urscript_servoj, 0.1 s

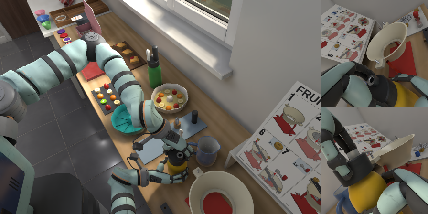R joints 58 -1 -92 71 12 -109 -134, 485 127 896, 79 56 -25, 58 -81 0, 61, tips 13 4 104, 18 76 105, 3 78 105. L joints 79 60 -84 114 67 -59 74, 483 124 970, -1 1 -100, -88 48 1, 54, tips 14 -5 105, 18 -71 105, 3 -71 105. Torso joints 303. Base. Camera 407 -190 1594, 8 65 -76, 98 -21 -7
servoj([1.0164, -0.0253, -1.6021, 1.2335, 0.2036, -1.9104, -2.3393]) # right
rq_move(63) # right
set_thumb([0.013, 0.004, 0.104]) # right
set_index([0.018, 0.076, 0.105]) # right
set_middle([0.003, 0.078, 0.105]) # right
servoj([1.3730, 1.0548, -1.4727, 1.9961, 1.1759, -1.0264, 1.2867]) # left
rq_move(85) # left
set_thumb([0.014, -0.005, 0.105]) # left
set_index([0.018, -0.071, 0.105]) # left
set_middle([0.003, -0.071, 0.105]) # left
set_torso([0.303])
set_base([0.000, 0.000, 0.0000])

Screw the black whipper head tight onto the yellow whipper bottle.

servoj([1.0176, -0.0223, -1.6018, 1.2364, 0.2046, -1.9079, -2.3395]) # right
rq_move(109) # right
set_thumb([0.017, 0.047, 0.094]) # right
set_index([0.017, 0.047, 0.101]) # right
set_middle([0.004, 0.062, 0.102]) # right
servoj([1.4006, 1.0874, -1.5142, 1.8778, 1.5439, -0.7287, 0.4517]) # left
rq_move(132) # left
set_thumb([0.014, -0.019, 0.104]) # left
set_index([0.018, -0.062, 0.104]) # left
set_middle([0.003, -0.066, 0.104]) # left
set_base([0.000, 0.000, -0.0002])
